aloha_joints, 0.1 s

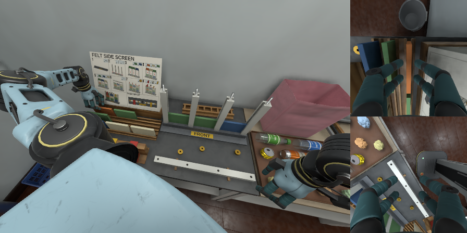R joints 92 48 -92 130 -90 89 82, 346 -124 238, 0 0 -100, -100 0 0, 42, tips 18 -29 131, 19 29 131, -19 29 131, -19 -29 131. L joints 85 102 -117 56 -69 64 -21, 195 743 104, 0 0 -100, 87 50 0, 21, tips 19 19 131, 19 -18 131, -19 -18 131, -19 18 131. Torso joints 750. Base. Head 41 52. Camera 109 51 663, 46 40 -79, 65 -76 0
[1.478, 1.774, -2.047, 0.972, -1.207, 1.120, -0.370, 0.18, 0.019, 0.019, 0.131, 0.019, -0.018, 0.131, -0.019, -0.018, 0.131, -0.019, 0.018, 0.131, 1.599, 0.844, -1.597, 2.274, -1.563, 1.557, 1.426, 0.38, 0.018, -0.029, 0.131, 0.019, 0.029, 0.131, -0.019, 0.029, 0.131, -0.019, -0.029, 0.131, 0.750, 0.000, 0.000, 0.000, 0.707, 0.913]

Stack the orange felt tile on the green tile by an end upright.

[1.480, 1.733, -2.144, 0.936, -1.125, 1.058, -0.399, 0.10, 0.019, 0.014, 0.131, 0.019, -0.013, 0.131, -0.019, -0.013, 0.131, -0.019, 0.014, 0.131, 1.600, 0.845, -1.596, 2.274, -1.561, 1.558, 1.425, 0.38, 0.018, -0.029, 0.131, 0.019, 0.029, 0.131, -0.019, 0.029, 0.131, -0.019, -0.030, 0.131, 0.750, 0.000, 0.000, 0.000, 0.707, 0.913]
